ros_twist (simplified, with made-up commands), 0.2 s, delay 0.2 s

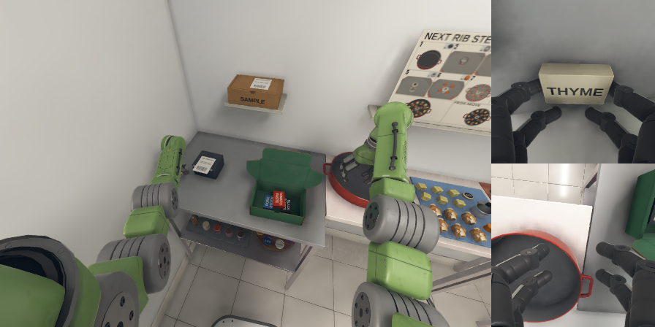R 638 -307 199, 0 0 -100, -3 100 0, 53, tips 18 -34 146, 18 35 147, -18 36 146, -18 -35 146. L 666 487 22, 16 37 -91, -92 38 -1, 67, tips 18 43 146, 18 -39 146, -18 -22 144, -18 23 144. Base. Camera 115 14 748, 68 12 -72, 18 -98 0

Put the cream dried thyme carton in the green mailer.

right_twist: {linear: {x: 0.000, y: 0.000, z: 0.000}, angular: {x: 0.00, y: 0.00, z: 0.00}}
right_gripper: {position: 0.054}
right_thumb: {thumb_x: 0.000, thumb_y: 0.000, thumb_z: 0.000}
right_index: {index_x: 0.000, index_y: 0.000, index_z: 0.000}
right_middle: {middle_x: 0.000, middle_y: 0.000, middle_z: 0.000}
right_ring: {ring_x: 0.000, ring_y: 0.000, ring_z: 0.000}
left_twist: {linear: {x: -0.003, y: -0.013, z: 0.058}, angular: {x: 0.00, y: 0.00, z: 0.00}}
left_gripper: {position: 0.053}
left_thumb: {thumb_x: 0.000, thumb_y: 0.007, thumb_z: 0.001}
left_index: {index_x: 0.000, index_y: -0.014, index_z: 0.003}
left_middle: {middle_x: 0.000, middle_y: -0.013, middle_z: 0.003}
left_ring: {ring_x: 0.000, ring_y: 0.015, ring_z: 0.004}
cmd_vel: {linear: {x: 0.000, y: 0.000}, angular: {z: 0.00}}
